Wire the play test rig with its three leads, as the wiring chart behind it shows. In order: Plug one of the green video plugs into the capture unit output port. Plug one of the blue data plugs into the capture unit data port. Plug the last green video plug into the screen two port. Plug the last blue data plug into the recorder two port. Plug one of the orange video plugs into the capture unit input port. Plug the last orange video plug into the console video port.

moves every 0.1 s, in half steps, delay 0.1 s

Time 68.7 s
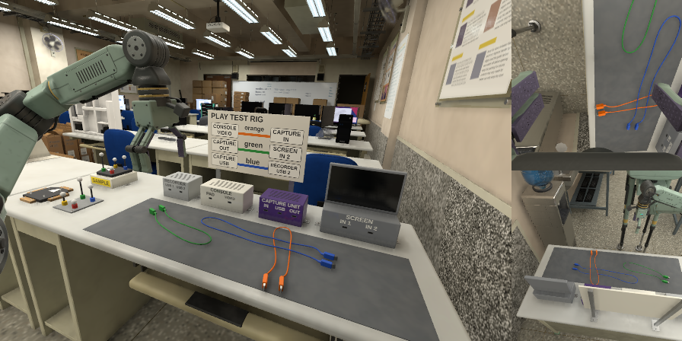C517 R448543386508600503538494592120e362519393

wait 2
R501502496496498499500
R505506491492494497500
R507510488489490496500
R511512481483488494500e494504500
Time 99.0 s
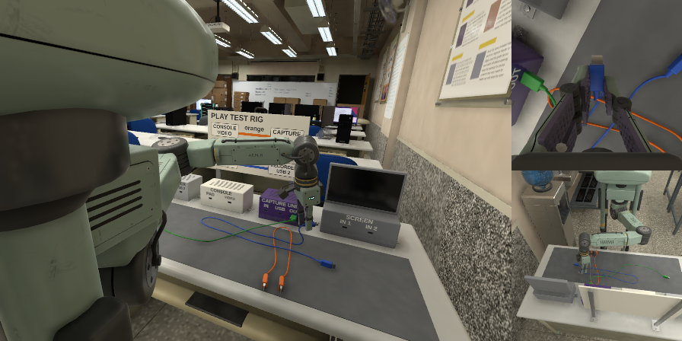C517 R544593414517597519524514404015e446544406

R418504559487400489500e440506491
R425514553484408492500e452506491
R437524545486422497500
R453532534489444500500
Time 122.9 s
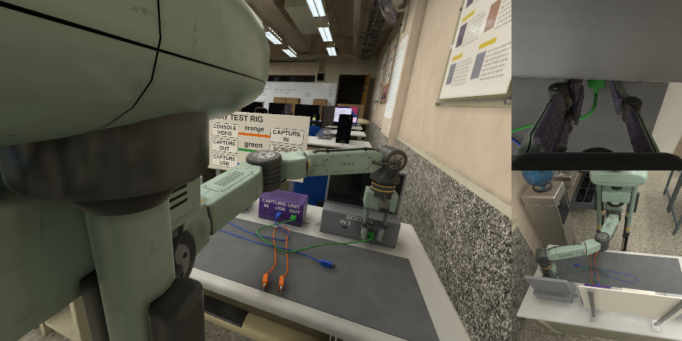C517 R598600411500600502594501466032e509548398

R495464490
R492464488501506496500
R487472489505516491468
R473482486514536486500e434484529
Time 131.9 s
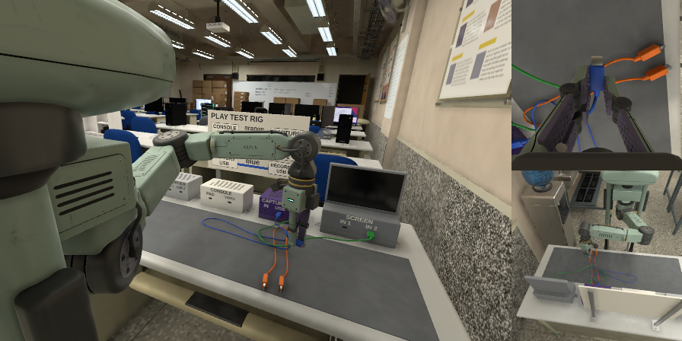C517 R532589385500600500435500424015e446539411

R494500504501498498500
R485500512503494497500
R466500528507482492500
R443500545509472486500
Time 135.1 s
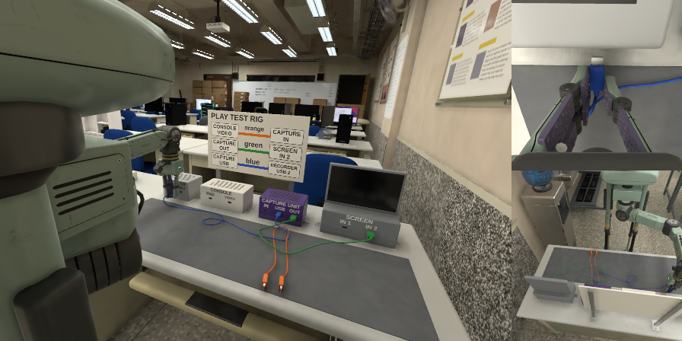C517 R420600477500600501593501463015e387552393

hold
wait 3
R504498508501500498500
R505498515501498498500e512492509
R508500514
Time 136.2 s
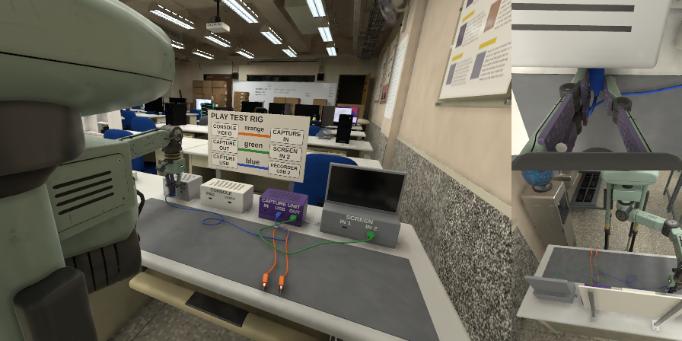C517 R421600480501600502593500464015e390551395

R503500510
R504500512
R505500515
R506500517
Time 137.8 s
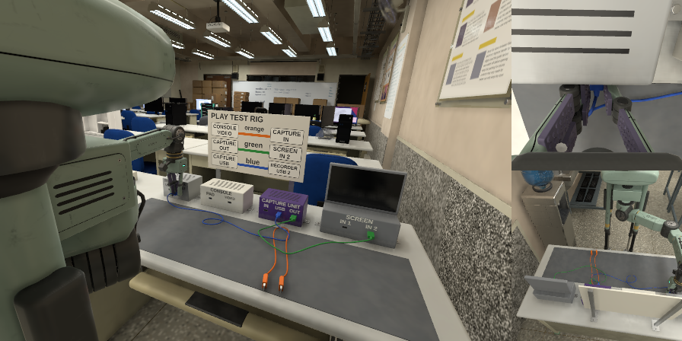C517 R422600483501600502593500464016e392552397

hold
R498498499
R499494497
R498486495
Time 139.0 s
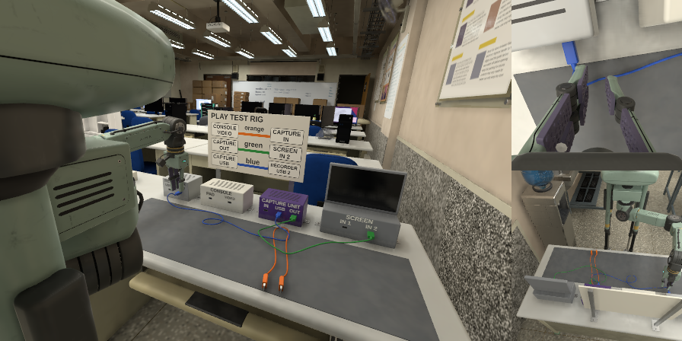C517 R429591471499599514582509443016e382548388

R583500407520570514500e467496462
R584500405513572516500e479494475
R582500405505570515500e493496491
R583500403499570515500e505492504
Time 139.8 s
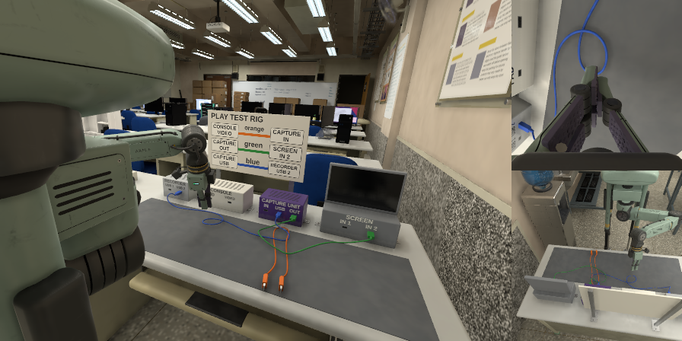C517 R464590430506595530489530405000e376545382

R583500403488570515500e554490550
R583500403479570516500e570490560
R585500401477574517500e587490566
R585500403479572516500e597492566
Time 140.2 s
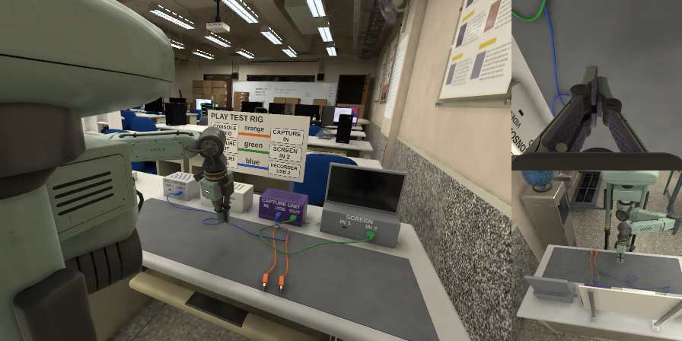C517 R482591408508598519440520423000e387543392

R585500401483574513500e609494562
R583500403487572512500e616496556
R583502403492572510500e623494548
R579504408494568504500e621502536
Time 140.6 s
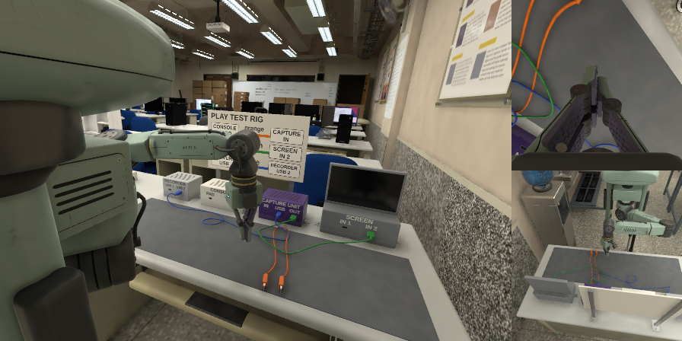C517 R500591387503600504406504465000e411540405

R570508419495560502500e610504526
R556512435497548501500
R537510458498532499500
R518506481498516499500
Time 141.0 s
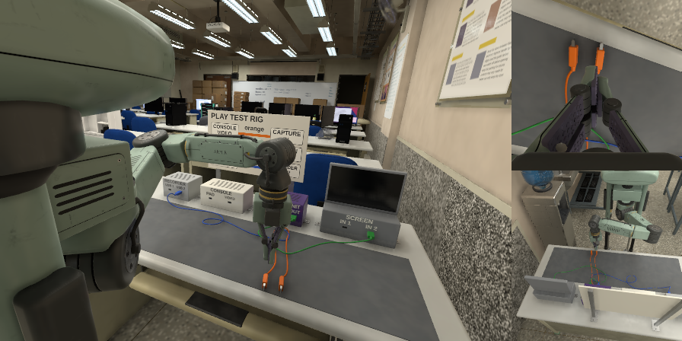C517 R516593368500600501401500513000e438541411

R507502494
hold
hold
hold
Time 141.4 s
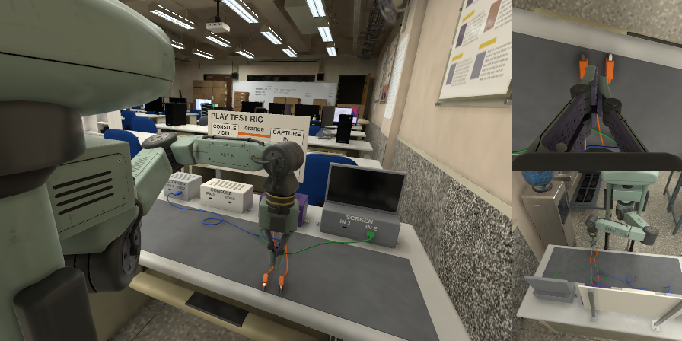C517 R517593367500600500401500517000e439541411

R502524511
R503546520
R503550514e497524503
R500542504e497512501
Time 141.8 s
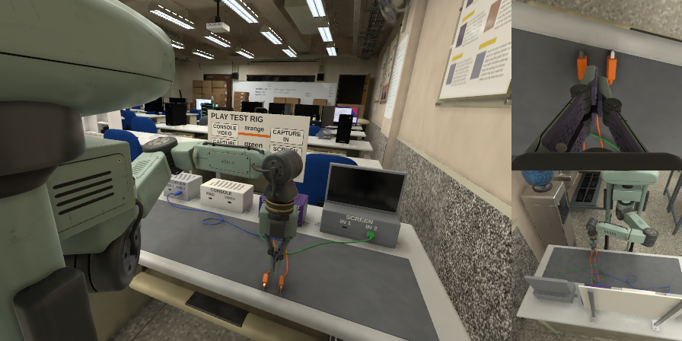C517 R517600369500600500401500517000e438545412

R500532500e499512502
R498524499
R494510500
R489498502
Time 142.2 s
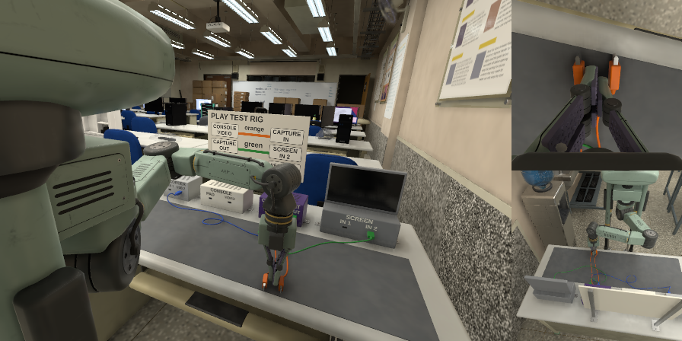C517 R517606369500600500401500517000e438548412

R484492503
R480494503
R477498504
R477502504500500500524
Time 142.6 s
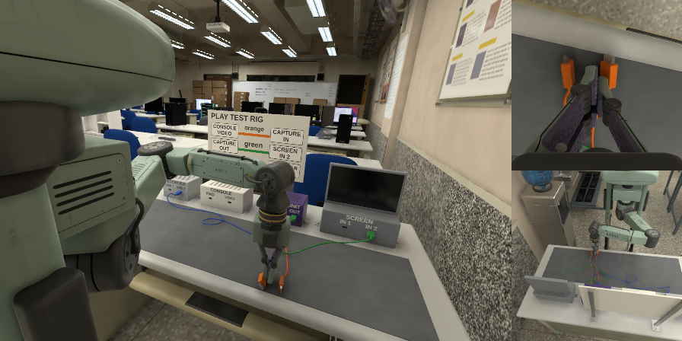C517 R513605370501600500401501517000e434548412

R486502503
hold
hold
R500500500
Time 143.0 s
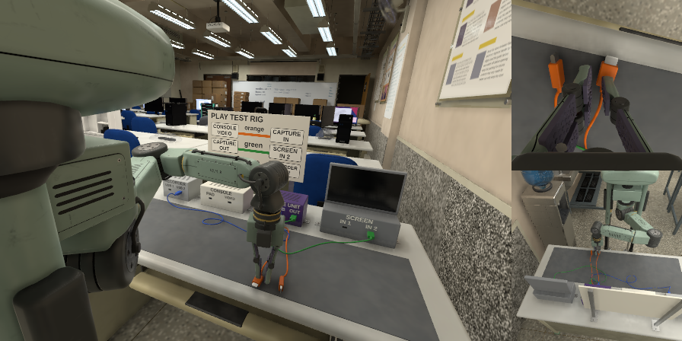C517 R511605370501600500401501517016e430549412

hold
R500500500500500504500
R502502501503500520500
R504502500505500534500e578460501
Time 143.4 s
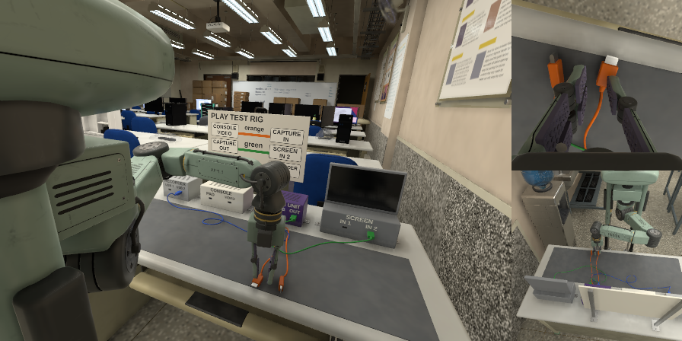C517 R511605371497600501401497517024e431548412

R503502499504500525500
hold
hold
hold
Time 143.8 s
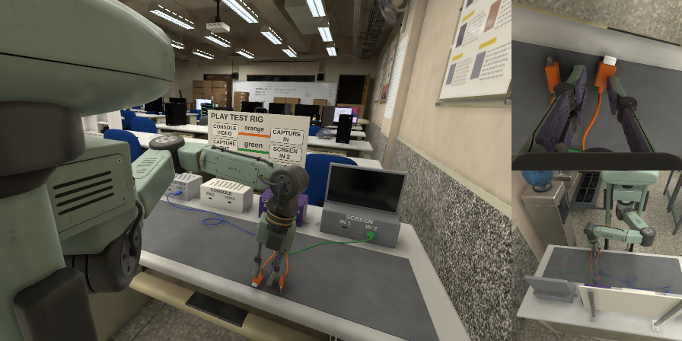C517 R511606370483599503403483516024e442543412

hold
hold
R500502500504518508500
R497504501505534515500
R495504502504540518500e540466491
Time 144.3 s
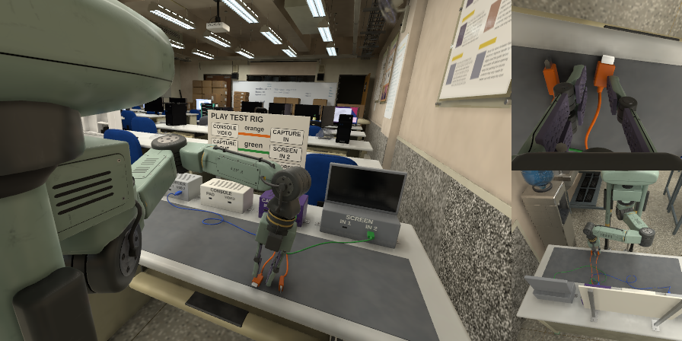C517 R511606370480598506405479525024e444543412

R494502504502538518500e535454487
R492500504500528513500
R490502505498516506500
R490504503497508501500
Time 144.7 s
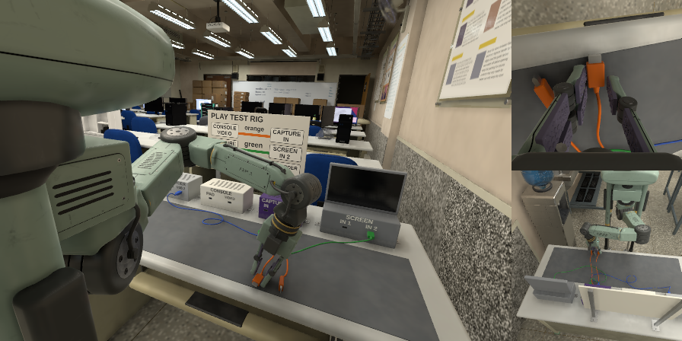C517 R509606371471595513418469547024e450537410

R495506502
hold
R499506502500500500496
R499506502498500495500
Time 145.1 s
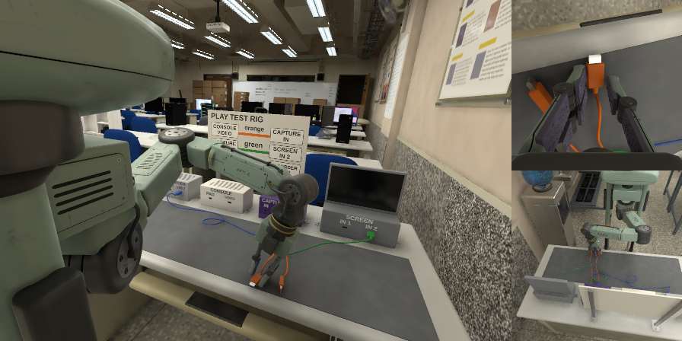C517 R509607372472595513418470549024e449538410

R497506501495498490500
R497508501494496483500
R497508501489494477500e432524505
R497508503485496471500e415532500
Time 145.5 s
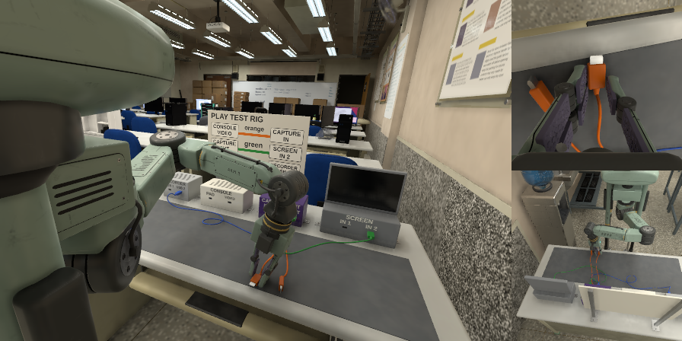C517 R508607372482598509415480549021e443540411

R499510502486496469500
R499510502491496479500
R502508501496496492490
hold
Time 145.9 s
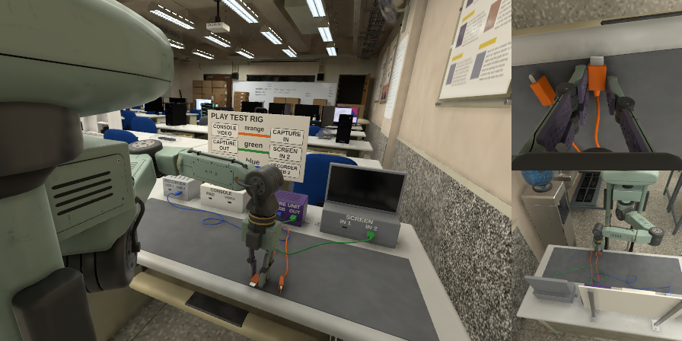C517 R508608372500600500412500547020e427547411

R503504499
R502496501
R502486501
R500470500
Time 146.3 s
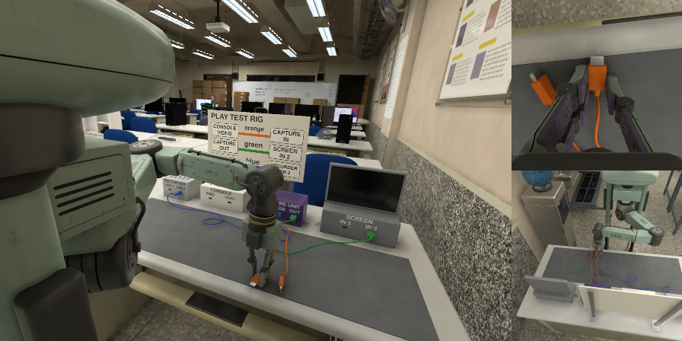C517 R508607372500600500412500547019e427546411

R500462500
R500474500
hold
hold
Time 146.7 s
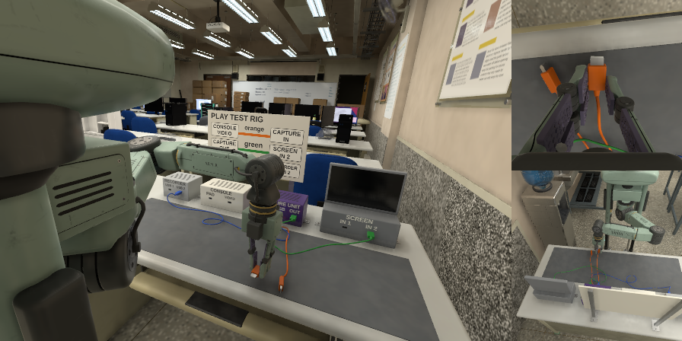C517 R508602372500600500412500547019e426544410

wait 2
R500498500
R499494502500496500500
R501482509500486500500
R499468519501472498500e488476491
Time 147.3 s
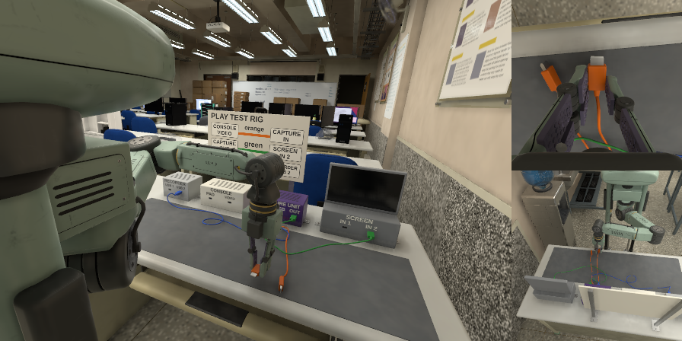C517 R508600373500600500409500542019e426543410

R498454533501448496500e476460485
R500446547503424492500e467454479
R500450558505410487500e458452474
R502458565509402482500
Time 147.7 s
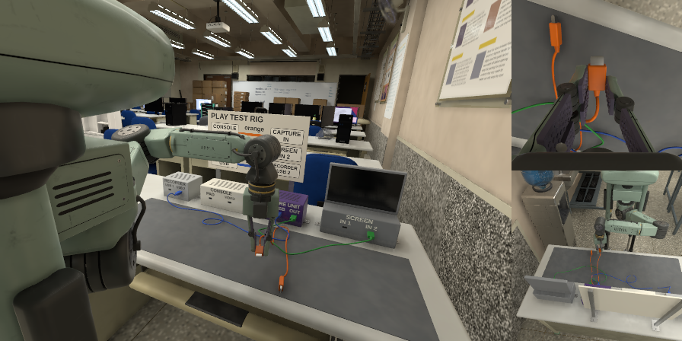C517 R508590381504600503400504501019e421537407

R501474566512400474500
R501488566511400470500e451474471
R500496564504404472500e465500485
R500498564499402474500e477524500
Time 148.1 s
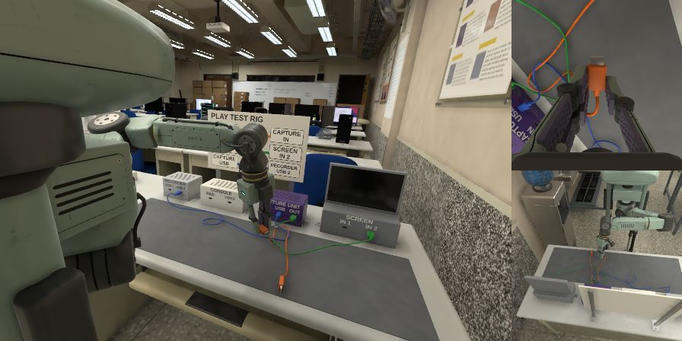C517 R508585395516597517429523434019e411529402

R499502566492400476500e487516500
R497500565489402479500e495498496
R498500563485404484500e503490499
R499502561480402486500e512490502
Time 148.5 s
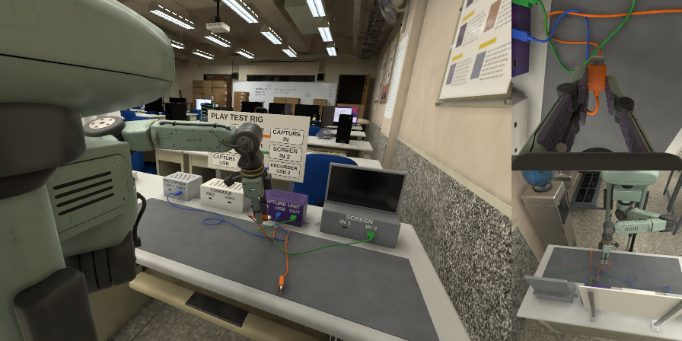C517 R508585409517596522497523403019e408532401

R499504561476400491500e523490506
R499510561474404495500e533492510
R498524559474408501500e538500514
R500540553475414504500e541508517
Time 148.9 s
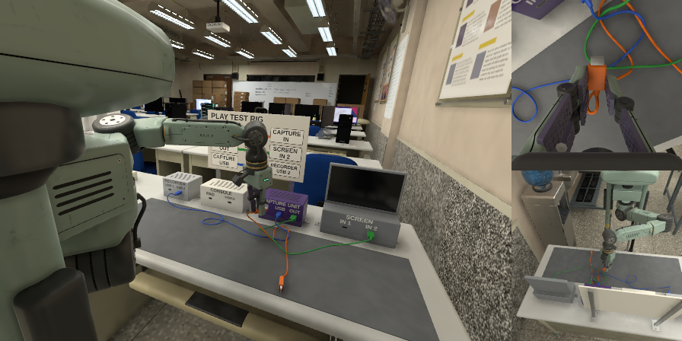C517 R508587423508599513565504424019e412530402

R500550545481430506500
R502550535489454507500
R505540532497476503500
R511528534500490500500
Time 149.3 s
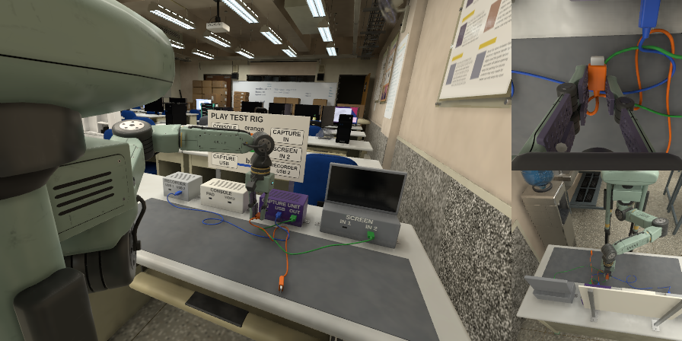C517 R508598432500600502592501461019e421533406

R515514535
R514504533
R508498524
R503498514e508494501
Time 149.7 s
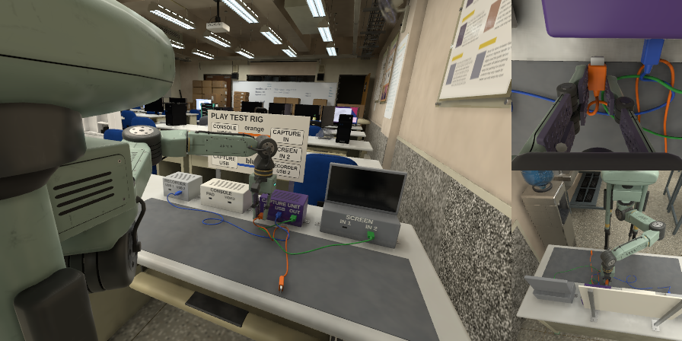C517 R511600440500600502593500464019e425537408

R502500505
hold
hold
hold
R504500508500498500500
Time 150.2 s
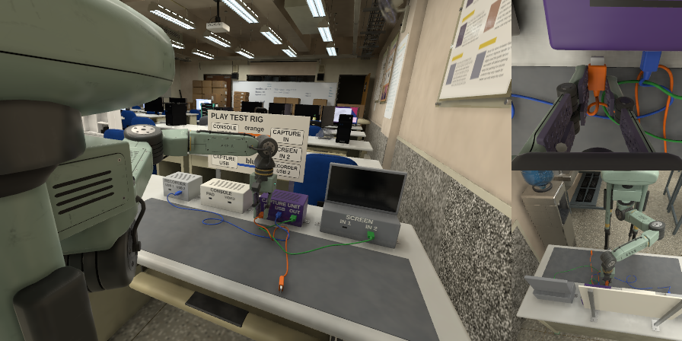C517 R512600441500600502593500463019e426536409

R506500513
R506500513499498502500
R505500510
R504500508
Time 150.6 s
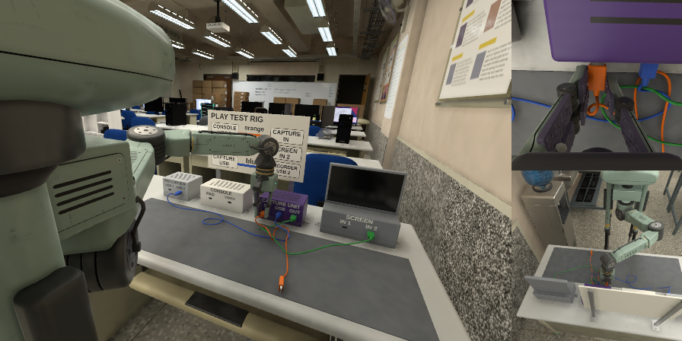C517 R512600443500600502593501465019e428537409

R504500508
R503500510
R503500510
R504502512
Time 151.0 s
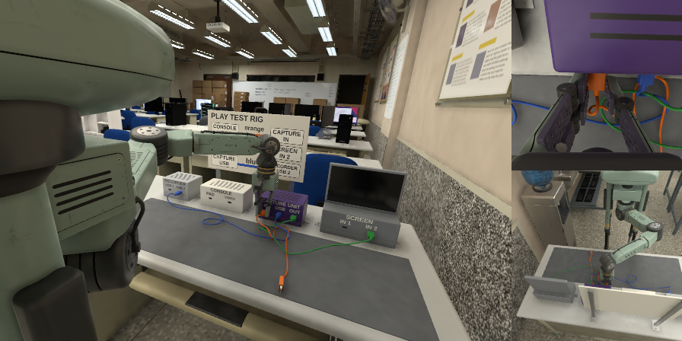C517 R513600444500600502594501465019e430537409

R505502515
R506502517
R508502520
R506502517
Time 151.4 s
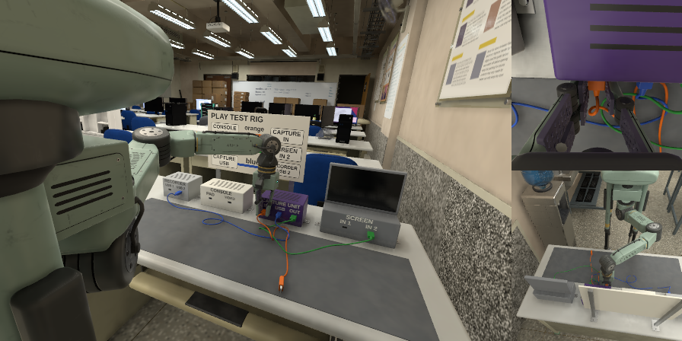C517 R514600446499600501594501465019e432538410

hold
R503502510
R502502505
R499502502
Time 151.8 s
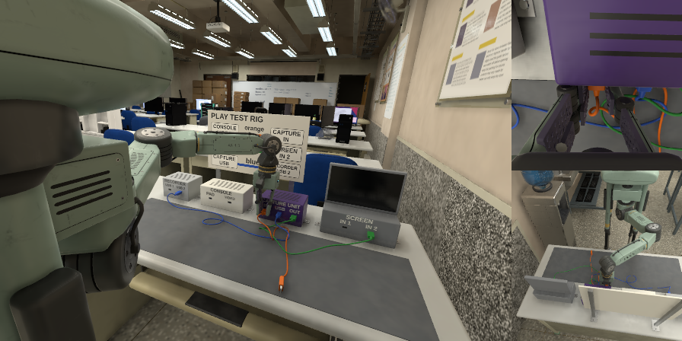C517 R514600446499600500593501464019e432538410

R499502497
hold
hold
R498502499500500500513
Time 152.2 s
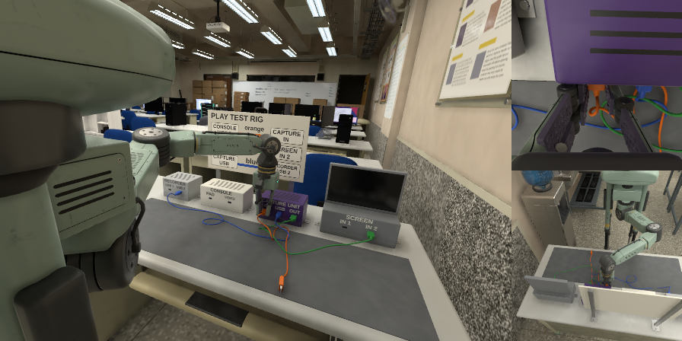C517 R514600446500600502594501465019e431538410

hold
hold
hold
R501498498
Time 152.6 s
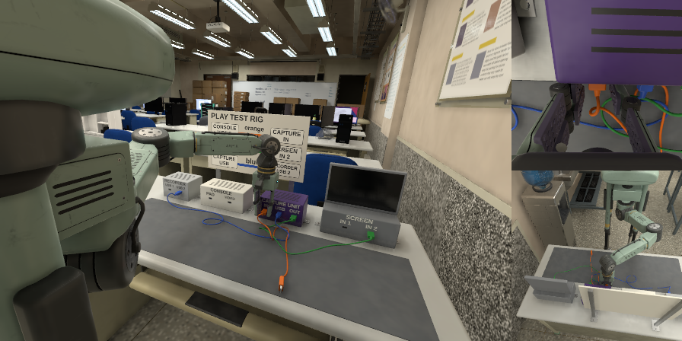C517 R514600446500600502593501464032e430538410

R501494498
R500486496e498486495
R496474492e494482493
R494464487e492478493
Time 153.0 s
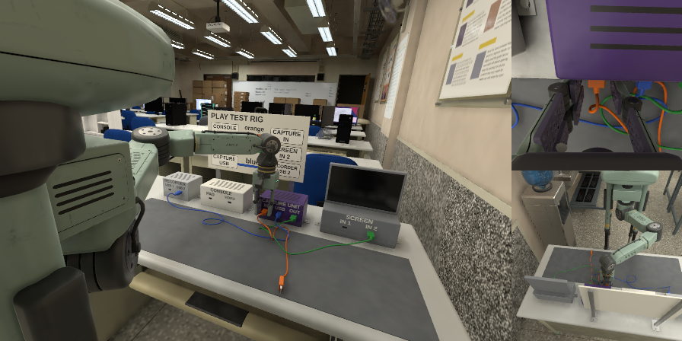C517 R514599446500600502593501465032e430537409

R497464484503508499500
R504472478505520498468
R508482462512540496500
R511490442520562492500e462490488
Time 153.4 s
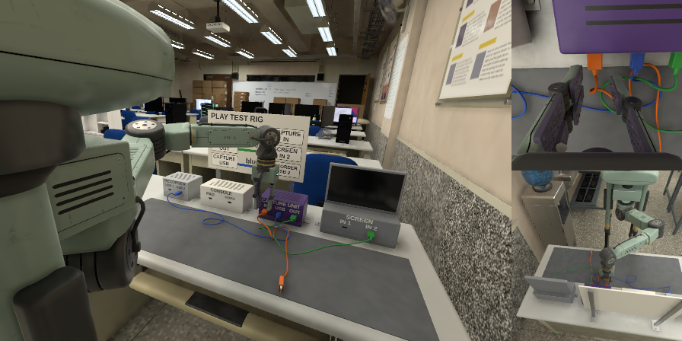C517 R513592442501600504591501458031e428533408

R515496425524582494500e454496487
R517498413529596496500e457502489
R519500407527600501500e469500491
R519500407525598507500e485498494
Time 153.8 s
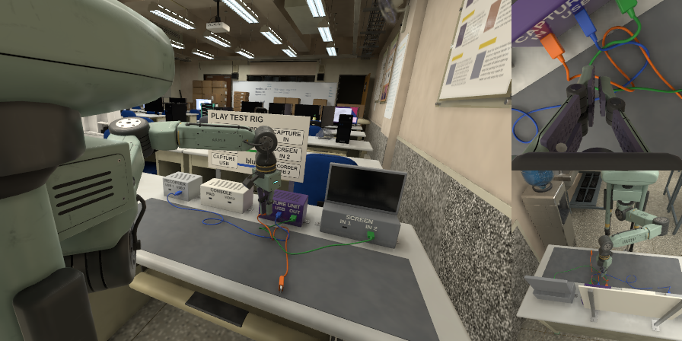C517 R516590426512597519552510415000e419532405

R519500407519598511500
R518500406515596516500e513502505
R518502404514600520500e525498507
R518502406511598523500e539498510
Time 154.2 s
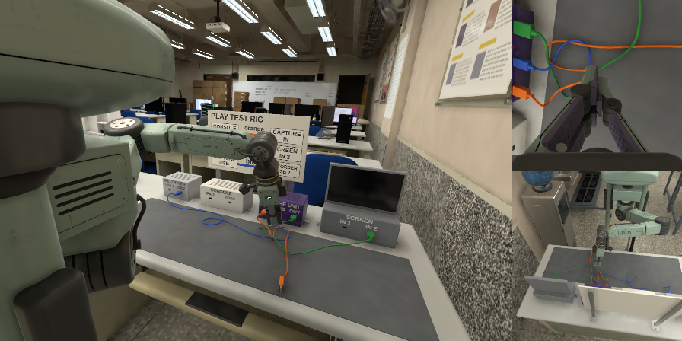C517 R520590405521595522480527406000e418532405

R516500406504598525500e551502512
R516500404500600528500e565506515
R516504404495600530500e579510516
R518506406491598531500e591514514
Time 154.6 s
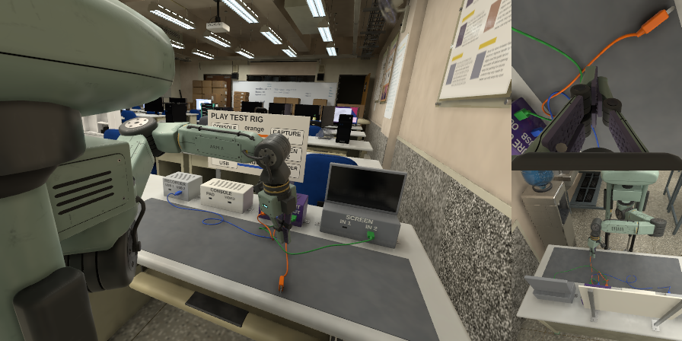C517 R524590385517598513418521447000e428532407

R514508422490584526500e581516511
R510512438491568518500e568518506
R506510462495542509500
R503506480497522503500
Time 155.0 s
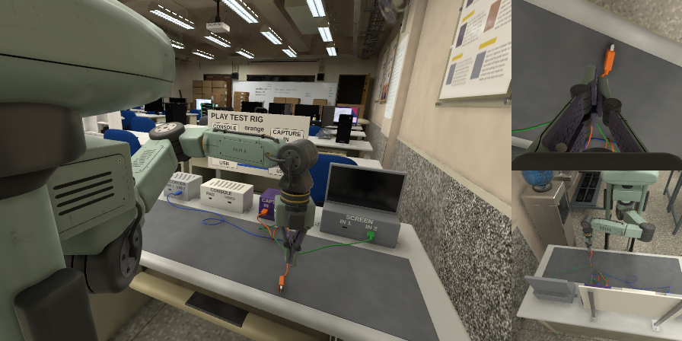C517 R527593366501600501401501512000e448535410

hold
hold
R500500500
hold
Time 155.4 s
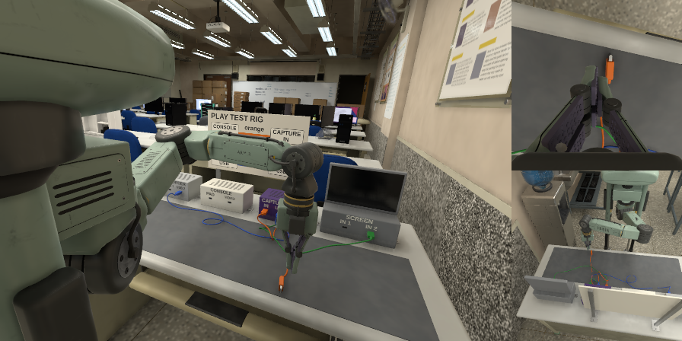C517 R527593365501600500401501517000e448536410

R501504503
R502524511499500502500
R503544520
R503548516e496520505
R500544504
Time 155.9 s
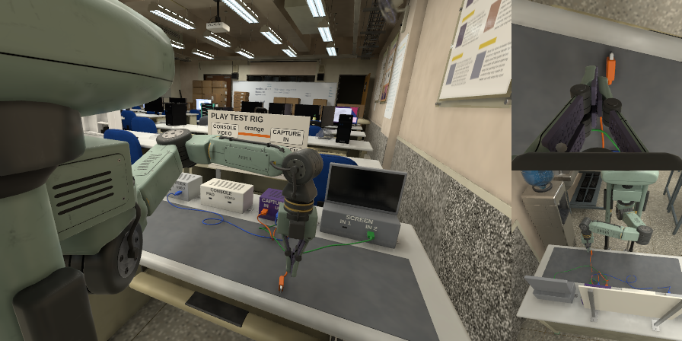C517 R527598367500600499401500517000e448539411

R500534500
R500522500
R494508500
R489498502
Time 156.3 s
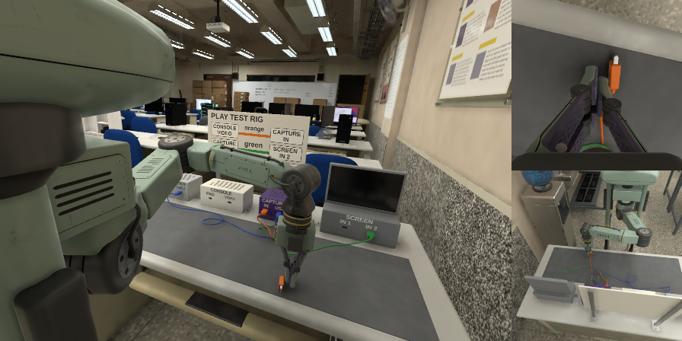C517 R527606368500600500401500517000e448542411

R483494505
R479494505
R475498504
R476500502500500500524
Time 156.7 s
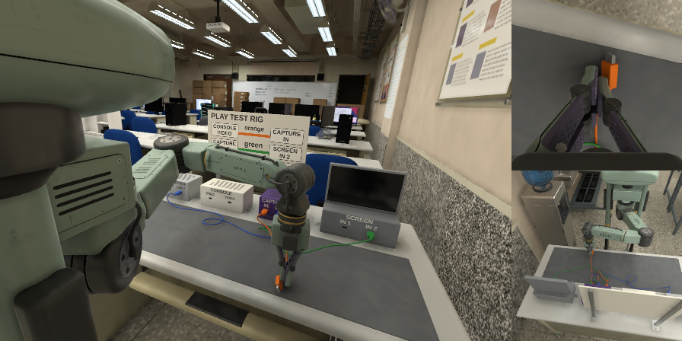C517 R523605368500600500401500517000e443543412

R487500501
hold
hold
hold
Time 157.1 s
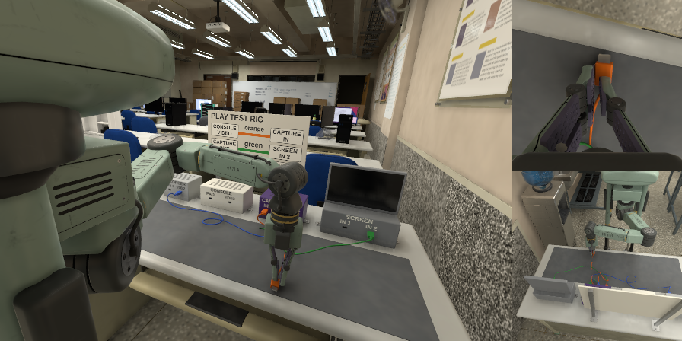C517 R521605369500600500401500517009e441543412

hold
R500502500501500503500e505486498
R502504501504500518500e544476495
R504502500507500534500
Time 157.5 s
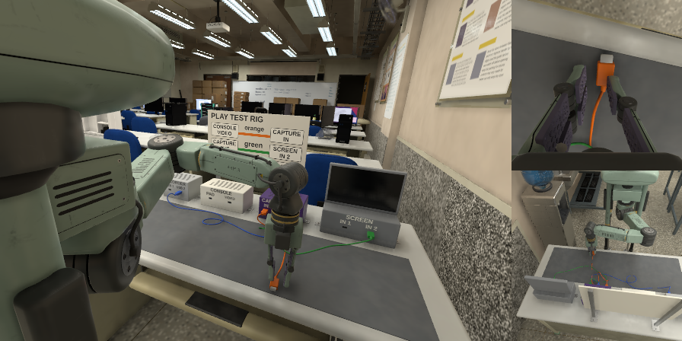C517 R521605369499600500401499517024e441542411

R504500500506500525500
hold
R497500501499500502500
hold
